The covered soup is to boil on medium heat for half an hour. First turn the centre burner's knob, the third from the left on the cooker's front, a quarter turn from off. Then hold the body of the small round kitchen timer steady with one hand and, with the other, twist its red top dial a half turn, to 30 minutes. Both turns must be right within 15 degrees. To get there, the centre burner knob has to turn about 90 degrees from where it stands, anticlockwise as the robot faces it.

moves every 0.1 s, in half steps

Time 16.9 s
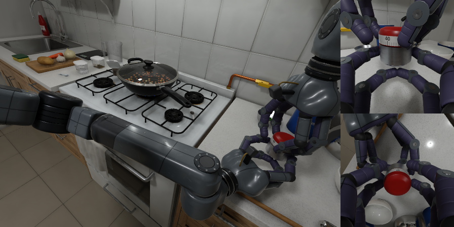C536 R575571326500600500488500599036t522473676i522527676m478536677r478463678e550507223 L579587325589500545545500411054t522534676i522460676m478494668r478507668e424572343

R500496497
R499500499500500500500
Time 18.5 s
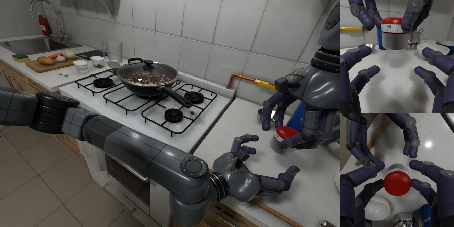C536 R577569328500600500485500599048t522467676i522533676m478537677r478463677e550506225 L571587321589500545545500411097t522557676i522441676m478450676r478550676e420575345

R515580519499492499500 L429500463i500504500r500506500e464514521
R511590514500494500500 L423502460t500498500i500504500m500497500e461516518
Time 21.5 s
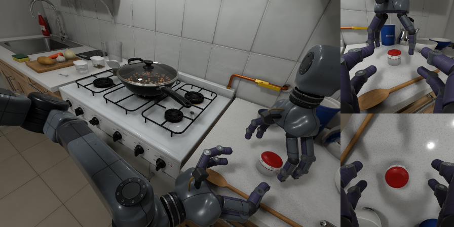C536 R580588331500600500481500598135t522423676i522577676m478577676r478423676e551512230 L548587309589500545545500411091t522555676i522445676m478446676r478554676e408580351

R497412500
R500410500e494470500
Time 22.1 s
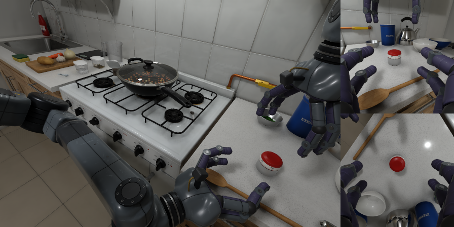C536 R580564331500600500481500598135t522423676i522577676m478577676r478423676e550505230 L548587309589500545545500411091t522555676i522445676m478446676r478554676e408580351

R499476501
hold
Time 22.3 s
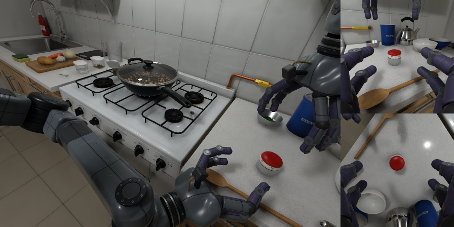C536 R580562331500600500481500598135t522423676i522577676m478577676r478423676e549504230 L548587309589500545545500411091t522555676i522445676m478446676r478554676e408580351

hold
hold
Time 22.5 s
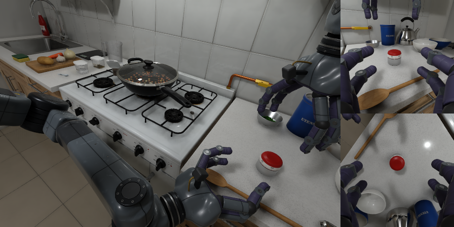C536 R580562331500600500481500598135t522423676i522577676m478577676r478423676e549504230 L548587309589500545545500411091t522555676i522445676m478446676r478554676e408580351

R500500500
hold
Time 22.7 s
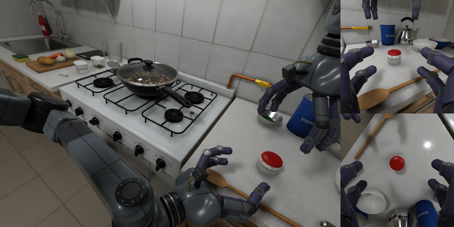C536 R580562331500600500481500598135t522423676i522577676m478577676r478423676e549504230 L548587309589500545545500411091t522555676i522445676m478446676r478554676e408580351

hold
hold
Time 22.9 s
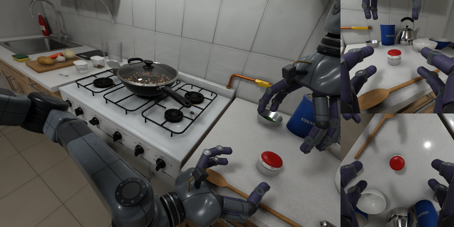C536 R580562331500600500481500598135t522423676i522577676m478577676r478423676e549504230 L548587309589500545545500411091t522555676i522445676m478446676r478554676e408580351

hold
hold
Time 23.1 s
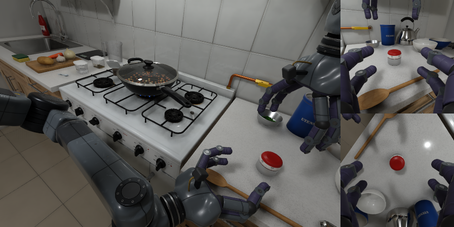C536 R580562331500600500481500598135t522423676i522577676m478577676r478423676e549504230 L548587309589500545545500411091t522555676i522445676m478446676r478554676e408580351

hold
hold
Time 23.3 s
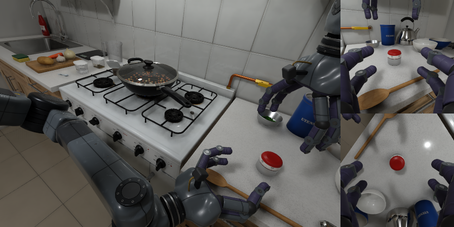C536 R580562331500600500481500598135t522423676i522577676m478577676r478423676e549504230 L548587309589500545545500411091t522555676i522445676m478446676r478554676e408580351

hold
hold
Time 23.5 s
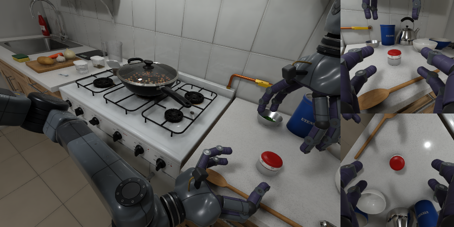C536 R580562331500600500481500598135t522423676i522577676m478577676r478423676e549504230 L548587309589500545545500411091t522555676i522445676m478446676r478554676e408580351

hold
hold
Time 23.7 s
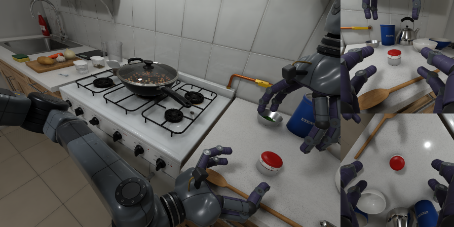C536 R580562331500600500481500598135t522423676i522577676m478577676r478423676e549504230 L548587309589500545545500411091t522555676i522445676m478446676r478554676e408580351

done
